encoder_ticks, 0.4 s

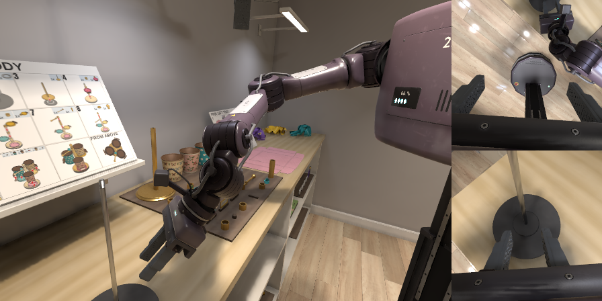R joints 73 13 -97 73 -39 -40 -59, 645 39 115, 65 14 -75, 22 -98 0, 38. L joints 155 7 -138 80 -77 68 141, 499 119 520, 0 0 -100, 0 -100 0, 110. Torso joints 839. Base. Camera 557 398 443, -12 -95 -29, -99 12 4
2883,2193,939,2881,1606,1596,1375,38,3809,2126,473,2954,1170,2821,3651,110,839,0,0,2048

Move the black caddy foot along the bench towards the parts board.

2883,2172,938,2848,1614,1608,1364,38,3809,2126,473,2954,1171,2821,3651,110,839,0,0,2048
